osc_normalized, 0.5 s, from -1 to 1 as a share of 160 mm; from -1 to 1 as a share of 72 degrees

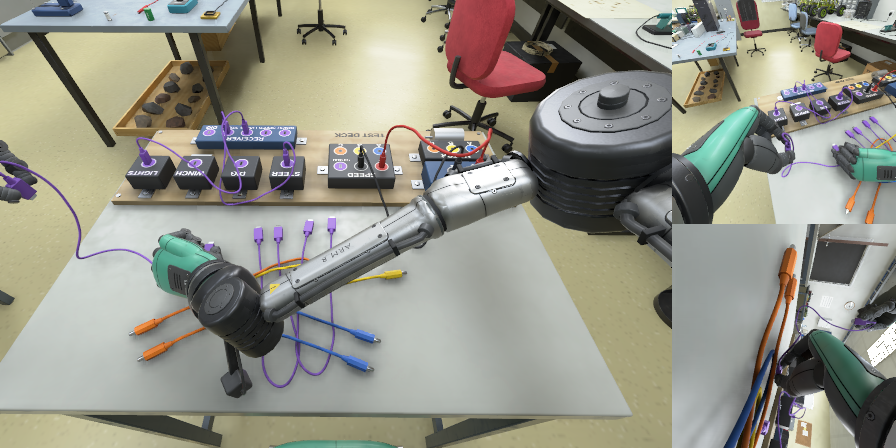R 425 201 11, 83 5 -55, -2 100 6, 1, tips 14 36 124, 16 59 127, 6 44 64, -10 41 57, -22 41 52. L 414 366 167, 2 -55 -83, -100 0 -2, 3, tips 16 -34 125, 16 -59 126, 6 -45 63, -10 -43 56, -22 -42 51. Base. Head 0 40. Camera 161 0 400, 64 0 -77, 0 -100 0

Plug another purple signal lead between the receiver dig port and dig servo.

[-0.007, 0.011, 0.412, 0.131, 0.140, -0.136, 1.00, -0.007, -0.059, 0.021, -0.011, 0.059, 0.028, 0.000, 0.000, 0.000, 0.002, 0.011, -0.005, -0.002, 0.007, -0.008, 0.000, 0.000, 0.000, 0.000, 0.000, 0.000, 1.00, 0.000, 0.000, 0.000, 0.000, 0.000, 0.000, 0.000, 0.000, 0.000, 0.000, 0.000, 0.000, 0.000, 0.000, 0.000, 0.000, 0.000, 0.000, 0.000, 0.000]
